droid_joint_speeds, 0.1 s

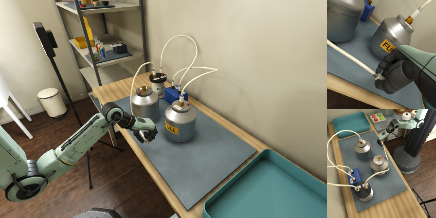R joints 12 -6 120 -9 -77 10, 514 -110 96, 0 -4 -100, 91 -41 2, 16, tips 19 36 148, 31 71 150, 8 72 150, -13 49 72. Torso joints 695. Base. Camera 126 -522 712, 63 48 -61, 60 -80 -2

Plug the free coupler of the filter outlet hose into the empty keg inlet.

[0.12, 0.14, 0.23, 0.56, -0.18, 0.23, 0.99, 0.000, 0.000, 0.000, 0.000, 0.000, 0.000, 0.000, 0.000, 0.000, 0.000, 0.006, -0.014, 0.000, 0.000, 0.000, 0.00]
